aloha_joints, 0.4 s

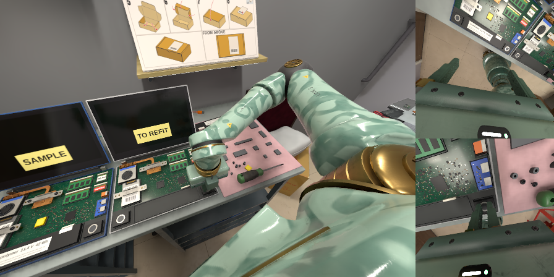R joints 102 46 -113 140 -131 90 -95, 316 -168 32, 0 0 -100, -28 -96 0, 12. L joints 135 61 -102 117 158 -124 99, 400 284 272, 0 0 -100, 0 -100 0, 110. Torso joints 291. Base. Head -36 46. Camera 148 -47 478, 56 -41 -72, -59 -81 0
[2.362, 1.073, -1.781, 2.045, 2.753, -2.170, 1.736, 1.00, 1.781, 0.795, -1.967, 2.436, -2.291, 1.566, -1.655, 0.11, 0.291, 0.000, 0.000, 0.000, -0.627, 0.803]

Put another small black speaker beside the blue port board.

[2.364, 1.071, -1.782, 2.042, 2.756, -2.172, 1.737, 1.00, 1.847, 1.025, -1.899, 2.409, -2.150, 1.539, -1.735, 0.51, 0.291, 0.000, 0.000, 0.001, -0.624, 0.803]
